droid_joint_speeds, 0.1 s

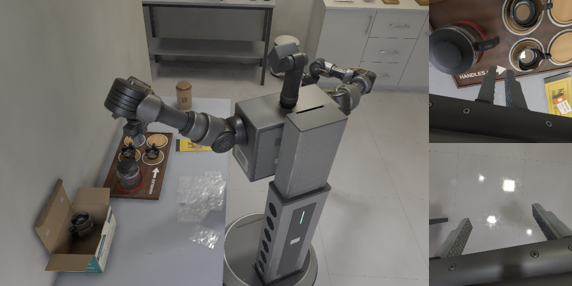R joints 64 62 -68 103 -77 -35 -49, 551 -474 4, 41 -19 -89, -17 -98 12, 96. L joints 0 127 -13 128 -55 19 -9, 328 526 177, 5 3 -100, 64 -76 1, 16. Torso joints 606. Base. Camera -802 650 1175, 68 -29 -67, -38 -92 1

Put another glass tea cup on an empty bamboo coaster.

[0.01, 0.00, 0.00, 0.01, -0.01, -0.01, 0.02, 0.13, 0.93, 0.16, -0.89, -0.07, -0.24, 0.07, 0.48, 0.86, 0.000, 0.000, 0.000, 0.00]
